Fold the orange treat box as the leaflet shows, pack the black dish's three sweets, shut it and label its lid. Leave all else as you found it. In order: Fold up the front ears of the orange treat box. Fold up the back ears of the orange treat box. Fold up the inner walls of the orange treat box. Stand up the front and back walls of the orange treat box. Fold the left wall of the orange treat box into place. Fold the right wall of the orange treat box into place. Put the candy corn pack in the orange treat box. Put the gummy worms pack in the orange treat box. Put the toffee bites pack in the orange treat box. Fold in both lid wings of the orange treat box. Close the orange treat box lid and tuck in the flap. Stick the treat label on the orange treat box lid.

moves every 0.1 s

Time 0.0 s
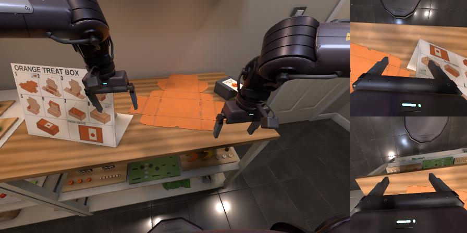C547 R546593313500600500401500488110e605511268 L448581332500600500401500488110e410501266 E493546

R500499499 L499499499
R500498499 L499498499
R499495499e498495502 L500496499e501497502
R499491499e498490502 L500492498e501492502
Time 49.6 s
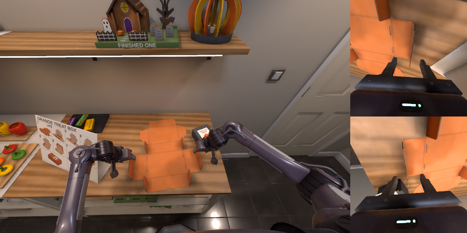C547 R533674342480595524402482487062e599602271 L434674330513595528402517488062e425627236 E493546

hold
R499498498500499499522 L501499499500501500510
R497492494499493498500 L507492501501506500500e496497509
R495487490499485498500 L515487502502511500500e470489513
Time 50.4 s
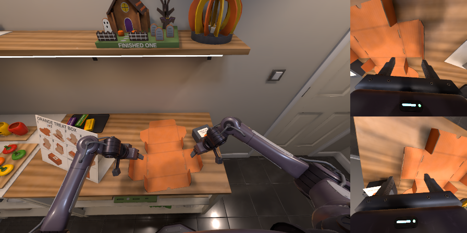C547 R530670336479597515410488457084e599600275 L446670331519594527402516515072e413622242 E493546

R493499484499482497500e499492510 L528499501502518500500e492492515
R493499485499482497500e501486514 L528499501503518501500e494492515
R493499485499482497500e501484516 L527499501503517501500e495492516
R493500484499482497500e499485515 L527499502503517500500e496491518
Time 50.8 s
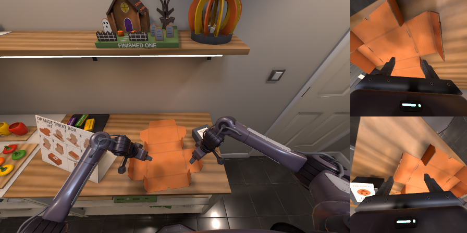C547 R527670330480598508425490434084e599595280 L458670332525594525410513541072e409619248 E493546

R493499484499482497500e497489513 L528499501503518500500e498490520
R493499484499482497500e495489514 L528499501503517500500e500491520
R493499484499482497500e494487516 L527499500502517501500e506494519
R493499485499482497500e493485516 L527499500502517501500e511496518
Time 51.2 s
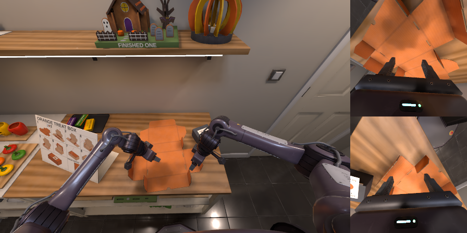C547 R524670324484599502446493416084e598589285 L470670332530593521424510564072e409615255 E493546

R493499485499482497500e492487515 L528499501503517500500
R493499485499482497500e491489514 L527499501503517500500
R493499484499482497500e489488515 L528499500502518501500
R493500485499483497500e488486516 L527499501502518501500
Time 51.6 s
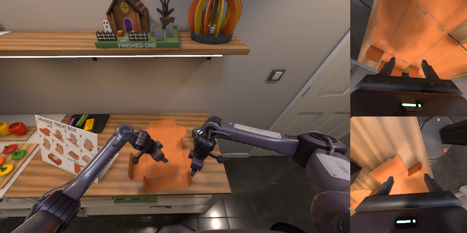C547 R521670317488599496470493405084e594584291 L482670333534593515444507582072e415614262 E493546

R494501487499483497500e487488515 L526500501503517501500
R494502487499482497500e487489514 L525502500503517500500
R495505488499482497500e485494512 L523508500503517500500
R495508489499483497500 L519517500503517501500
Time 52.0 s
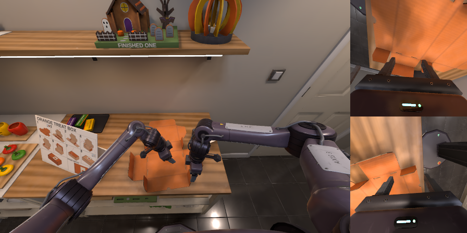C547 R519671312494600493497493400084e589579297 L493672334537593510467503594072e422612268 E493546

R497514491499486497500 L511533499502516501500
R498517495500488498500 L503542499502513500500
R499511498500493499500 L499529498502507500500
R499503499 L498509498
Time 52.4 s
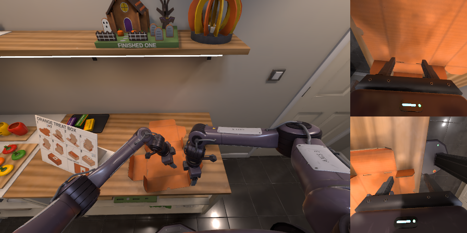C547 R518677310499600491514491401084e584582298 L497686334537593505486500599072e426612270 E493546

hold
R500499498 L499499498500500500500
L499499499
hold
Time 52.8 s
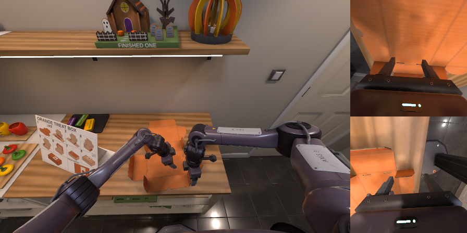C547 R518677310499600491514492401084e584582299 L496686334537593505486500599072e426612270 E493546

hold
hold
R500520499 L501516498
R501538500501500500500 L501532498
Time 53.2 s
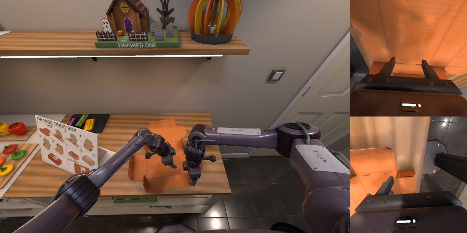C547 R518681310499600491514492401084e584583298 L497689334537593505486500599072e427612270 E493546

R500537504502500500500 L500529498
R498522510502500501500 L500516499
R498503511500500501500
R498487510499500500500 L499507498
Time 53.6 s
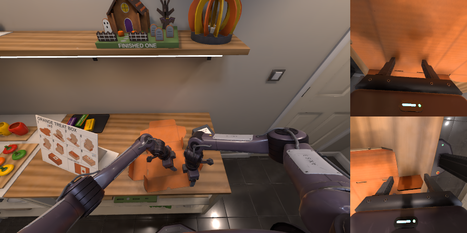C547 R518691314498600492514493401084e581588298 L497696335538593505486500599072e430612271 E493546

R498480513501500500500
R498480514504500500500
R497481518506500501500e503489504
R497483521507500501500e502488505
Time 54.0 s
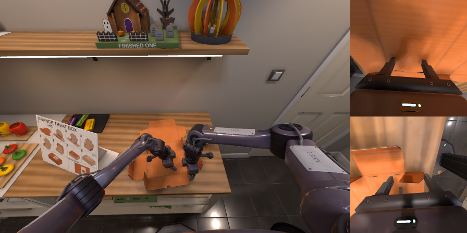C547 R517683320498600497514497401085e581584300 L497696335538592505486500599072e430612271 E493546

R497486524507500501500
R497489525506501501500
R497494526505501501500
R496499527504500500500
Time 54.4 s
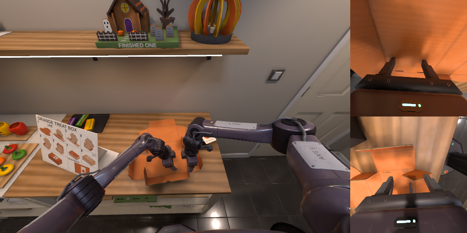C547 R516678328497600503514504401085e581580302 L497696335538592505486500599072e430612272 E493546

R496504526502500500500
R497509523
R497510517500500500500
R498510510499500499500
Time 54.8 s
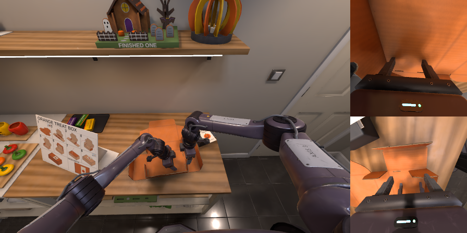C547 R514678339497600503514503401084e575580304 L497696335538592505486500599072e430612271 E493546

R499511507
R499511506500501500500 L499503497500500501526
R500510502 L499484500498500504500
R501507498500500500500 L499462504496501506500
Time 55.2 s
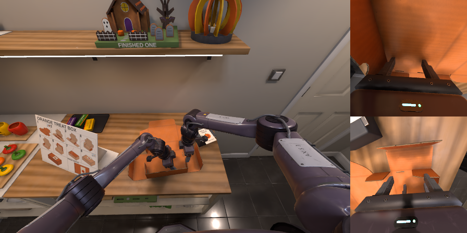C547 R513680342497600501514501401083e571581304 L496694334535594504486501599074e430612271 E493546

L501447507496501506500
R501505495 L500449500496500507500
L503465480497500505500
L505483464e489503493
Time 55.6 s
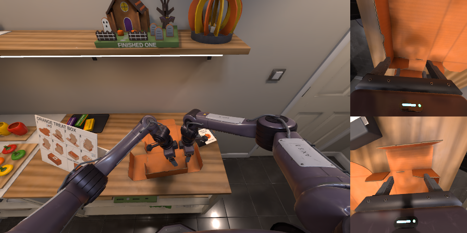C547 R513680342497600500514501401083e571581304 L497675333527596499486505599098e431607276 E493546

L502495470e488502494
hold
hold
hold
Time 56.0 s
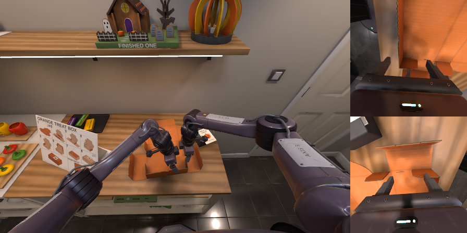C547 R513681342497600500514501401083e571581305 L498674326527596499486505599098e428608275 E493546

hold
hold
L500501498
L499516500
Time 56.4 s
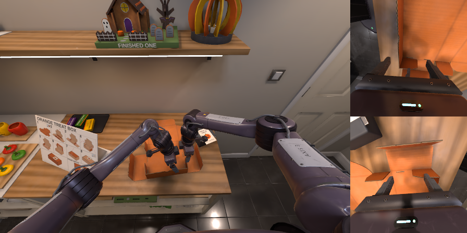C547 R513681342497600500514501401083e571581304 L498674326527596498486506599098e428608274 E493546

L499533504501499501500
L498540507
L498538508
L499533505
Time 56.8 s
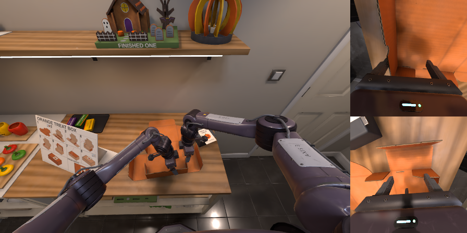C547 R513681342497600500514501401083e571581304 L498690329526597499485505599098e431610274 E493546

L499526501500500500489
L499515497
R501503496 L500506495
R500490503501500500500 L500506494
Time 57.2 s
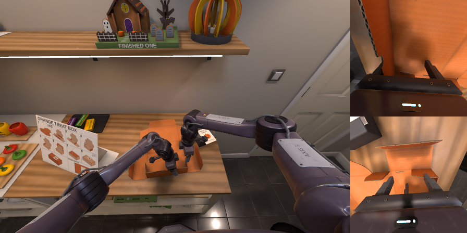C547 R513681342497600501514501401083e571581305 L498696330526597500485504599091e433611273 E493546

R499476514502500500500 L499505495
R496479530503500500500
R494492541503499500500
R493499546503499500500
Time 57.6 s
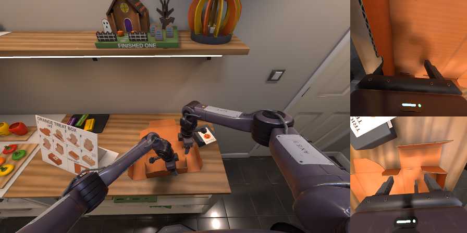C547 R512674354497600504514504401084e566577307 L498696329526597501485503599089e432611273 E493546

R493503545503500500500
R495517532503500500500
R497529517
R500522506502500500500
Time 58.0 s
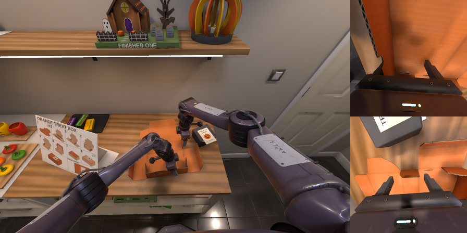C547 R510679368497600506515507401084e548580307 L498696329526597501485503599089e432611273 E493546

R500507501
hold
hold
hold
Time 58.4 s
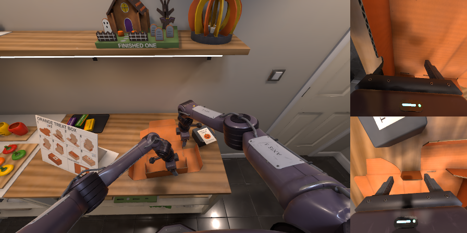C547 R509683369496600508515508401084e547582306 L498696329526597501485503599089e432611273 E493546

hold
R501500497
hold
R502499497
hold
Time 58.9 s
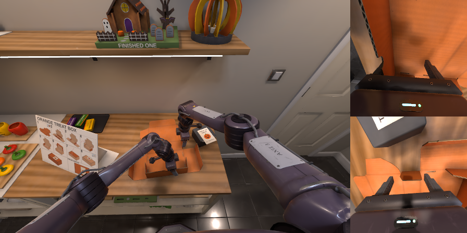C547 R510683369496600508515508401084e548582306 L498696329526597501485503599089e432611273 E493546

hold
hold
R500511498499500500500
R502523498498501500500e457514488
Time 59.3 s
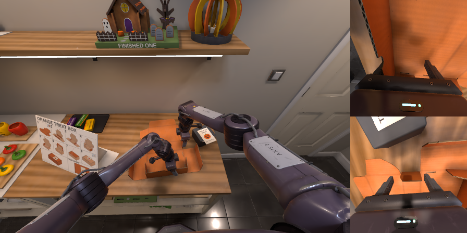C547 R510684369496600508514508401084e545583306 L498696329526597501485503599089e432611273 E493546

R501521494e468513491
R501512490500500500500e497506497
R504502485e527500505
R505488486502500500500e542495507
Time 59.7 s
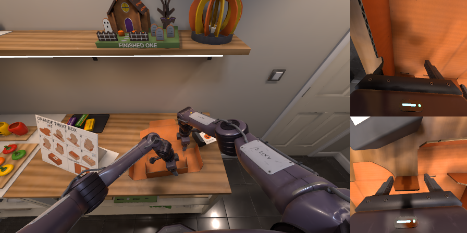C547 R511692366497600506514506401084e545585305 L499696329526596501485503599089e433611273 E493546

R504479488500500500500e532491505
R502478483496500500500
R501481479493500499500
R503484477492499499500
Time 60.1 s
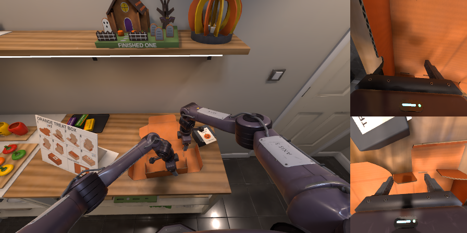C547 R511682361497600504513504401086e557581307 L498696329526597501486503599089e432611273 E493546

R504488474492499499500
R505493471492500499500e505496502
R505499469492500498500e504497500
R505503469
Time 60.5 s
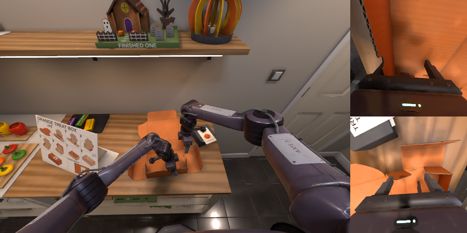C547 R512677353497600498513498401086e563578308 L498696329526597501486503599089e432611273 E493546

R506508468495499499500
R506512469496499500500
R505513475496500499500
R504511483495500498500
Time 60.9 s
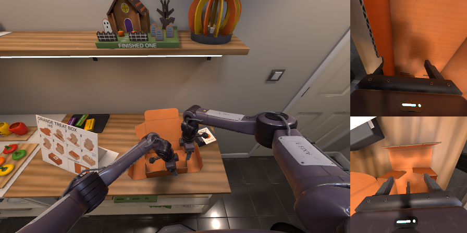C547 R513677343497600498514498401084e570579306 L498696330526597501486503599089e432611274 E493546

R503514487496500499500
R503519488499500500490
R503520490500500500500
hold
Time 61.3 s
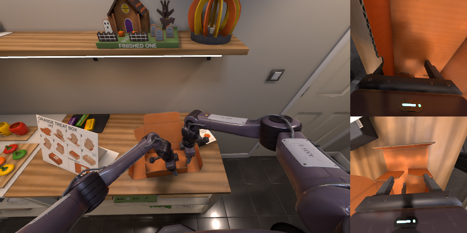C546 R514679340496600501514502401082e574580306 L498697331526597501486503599089e432611275 E493546

R502514499
R502513500495500498500
hold
hold
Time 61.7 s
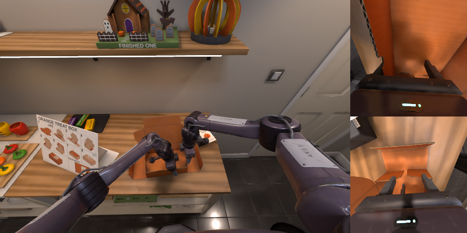C546 R514680339497600500514501401071e573581306 L498696331526597501486503599089e433611275 E493546

hold
hold
hold
R501511497497501499495
R502511494
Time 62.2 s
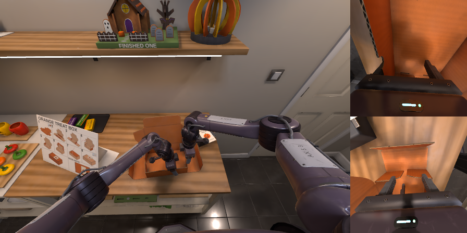C546 R514681339497600500514500401072e573581306 L498696331526597501486503599089e432611275 E493546

R502510495
hold
hold
hold
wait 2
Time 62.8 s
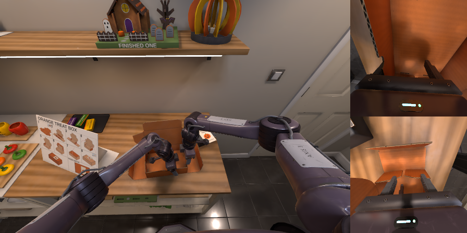C547 R514681337497600498513498401065e573581305 L498696330526597501486503599088e432611274 E493546

L499483496497499500518
L500461495497497499500
L501447497498496499500
L499448498499494499523e490490508
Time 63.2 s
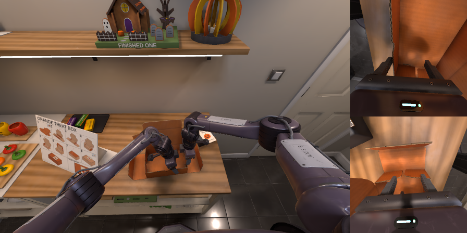C547 R514681337497600498513498401065e574581304 L498683328527596500482505598097e429610274 E493546

L493458500499491499500e484486510
L486470500498488499500e478486508
L481483500498485498500e475490502
L478493501498483498500e475493496
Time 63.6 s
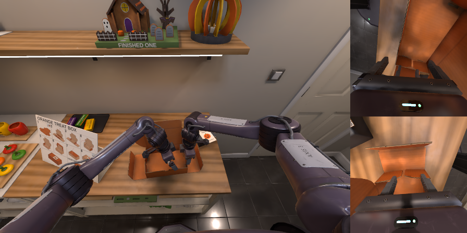C547 R514681337497600497513498401065e573581304 L493669328528596504465507593110e419605276 E493546

L476499500498482498500e475494493
L476499501498482498500e475494492
L476500501498482498500e476494491
L476500501499482498500e478497488
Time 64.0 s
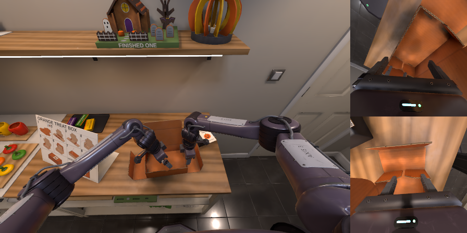C547 R514681337497600498513498401065e574581304 L484669329529595508444510582110e409603272 E493546

L476500501499482498500
L475500501499483498500
L475500501498483498500
L475500501498482498500
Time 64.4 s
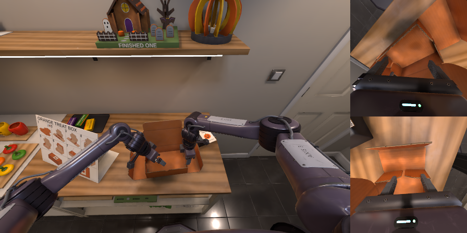C547 R514681337497600498513498401065e574581304 L471669329529595515422514561110e401603265 E493546

L476500501499482498500
L476500501499482498500
L475500501499482498500
L475500501499482498500
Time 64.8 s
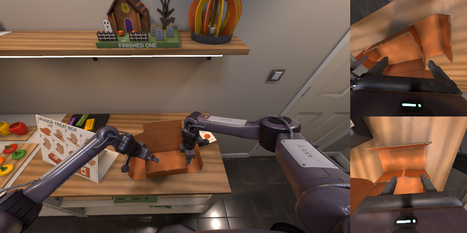C547 R514681337497600498513498401065e574581304 L460669330527594521409518537110e394603258 E493546

L476500501498482498500
L476500501498482498500
L476500501499482498500
L476502501499483498500
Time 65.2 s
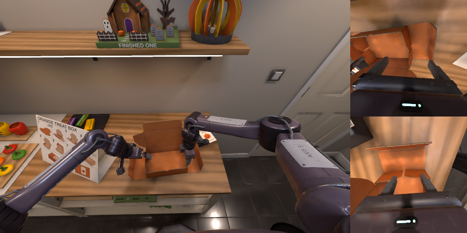C547 R514681337498600498513498401065e574581304 L449669331523594526403522510110e390602252 E493546

L478506501499483498500
L481510501499484498500
L489508500499490499500
hold
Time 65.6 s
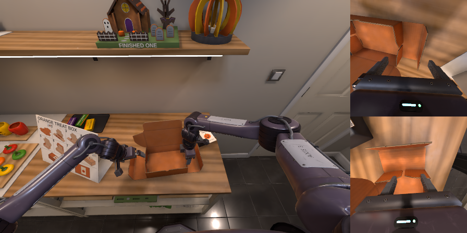C547 R515681337498600498513498401065e574581304 L442672331520594529404524488110e388602248 E493546

hold
hold
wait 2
L502500501
hold
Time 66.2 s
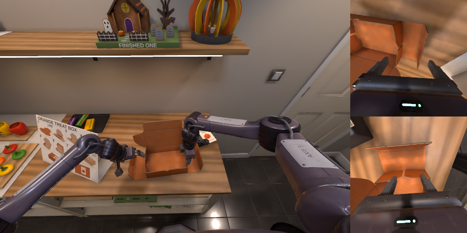C547 R515681337498600498513498401065e574581304 L441672331520594529404524488110e388602248 E493546

hold
hold
L506515500
L510531500
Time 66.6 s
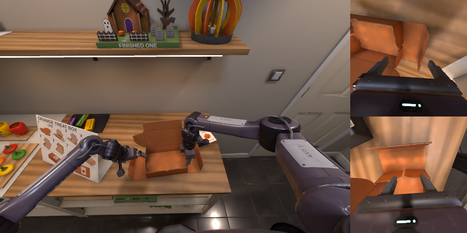C547 R515681337498600498513498401065e574581304 L443677331520594529404524488110e389603248 E493546

L512537500
L511536501500499499500
L510533500
L507526501e509506504
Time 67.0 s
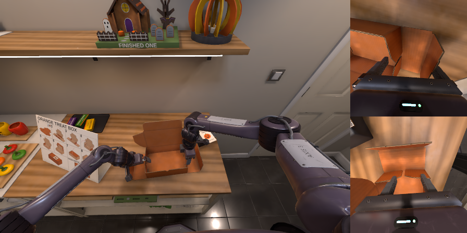C547 R514681337498600497513498401065e574581304 L447690332521594529404525487110e394609248 E493546

L507515501
L509504501
L509502501
L508501501
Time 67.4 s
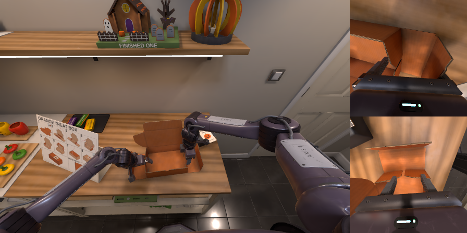C547 R515681337498600498513498401065e574581305 L449694332519594529404523487110e396610250 E493546

L507499501500501497500
L507495501
L508488501501501495500
L509480501502500494500
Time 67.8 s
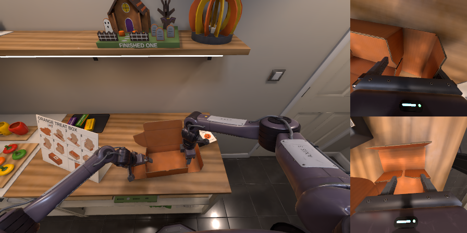C547 R515681337498600497513498401065e574581304 L450691332521593529404526487110e396609249 E493546

L513475501501500492500
L514474501501501492500
L505487499501501495500
L493506498500500499500
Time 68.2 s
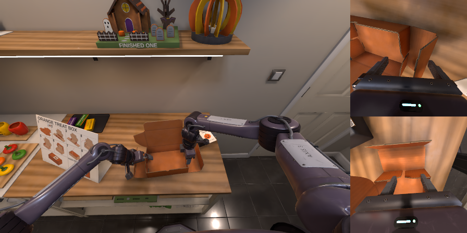C547 R515681337498600497513498401065e574581304 L451684332528591530406532488110e393608248 E493546

L490520498500500501500
L495524499500500501500
L504515499500500499500
L511501501501500496500
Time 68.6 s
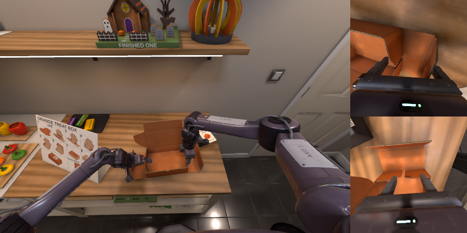C547 R514681337498600497513498401065e574581304 L450692332528591530406533488110e395609247 E493546

L511489501501500493500
L511482501501500490500
L515478501502500488500
L519476501502501487500e495497497
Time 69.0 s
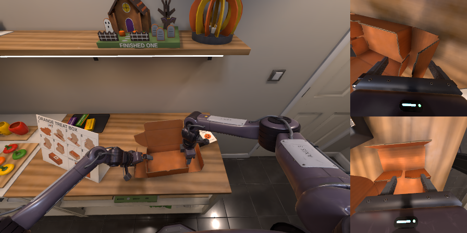C547 R515681337498600497513498401065e574581304 L452686333538587531411543488110e394609245 E493546

L521477501502501487500
L520478502502500487500
L518482502502500487500
L517486502502500488500
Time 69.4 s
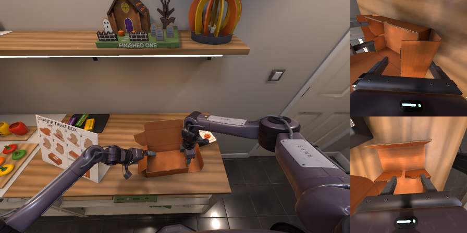C547 R514681337498600497513498401065e574581304 L460676333555577533421561490110e392608243 E493546

L515490502501500489500
L513493501501500490500
L508496501501500494500
hold
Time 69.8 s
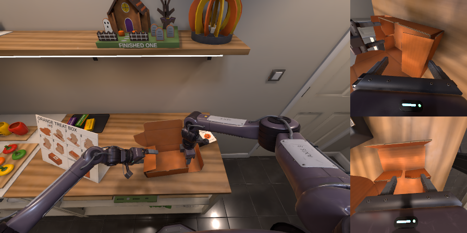C547 R514681337498600497513498401065e574581304 L464674334563570534428569491110e393610242 E493546

hold
hold
L502498501500500498493
L502497502501500496479
L499499501
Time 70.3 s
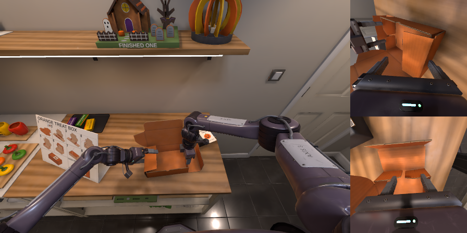C547 R514681337498600497513498401065e574581304 L464673334565568535430571491109e393610242 E493546

L497503499500500499465
L496504499
L496505499500501500480
L496506499500500502500
